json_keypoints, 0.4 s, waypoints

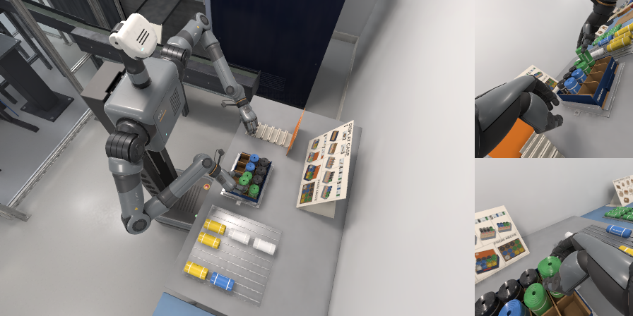R 452 -78 150, 60 43 -67, 58 -81 1, 40, tips 17 19 124, 26 76 125, 6 75 124, -14 43 56. L 414 228 128, 30 -30 -91, -65 63 -42, 20, tips 17 -29 123, 25 -65 124, 6 -65 124, -13 -40 66. Base. Camera 535 -560 1275, -11 47 -88, 97 26 2
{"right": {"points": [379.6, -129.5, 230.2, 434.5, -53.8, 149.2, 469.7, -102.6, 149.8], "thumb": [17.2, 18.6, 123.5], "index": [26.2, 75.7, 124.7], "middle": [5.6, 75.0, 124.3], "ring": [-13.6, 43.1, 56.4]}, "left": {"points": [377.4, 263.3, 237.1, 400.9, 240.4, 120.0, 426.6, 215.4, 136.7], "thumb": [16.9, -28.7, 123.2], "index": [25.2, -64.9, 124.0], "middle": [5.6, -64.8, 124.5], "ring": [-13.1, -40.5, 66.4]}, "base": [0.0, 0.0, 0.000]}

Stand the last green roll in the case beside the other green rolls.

{"right": {"points": [379.1, -129.9, 196.5, 438.3, -59.9, 115.7, 465.0, -96.8, 116.1], "thumb": [21.4, 52.7, 113.5], "index": [24.2, 57.2, 120.7], "middle": [5.6, 58.8, 119.3], "ring": [-13.5, 43.2, 56.4]}, "left": {"points": [377.2, 263.0, 237.3, 400.7, 240.1, 120.2, 426.4, 215.1, 137.0], "thumb": [17.0, -28.7, 123.2], "index": [25.0, -64.9, 124.0], "ring": [-13.2, -40.6, 66.4]}}
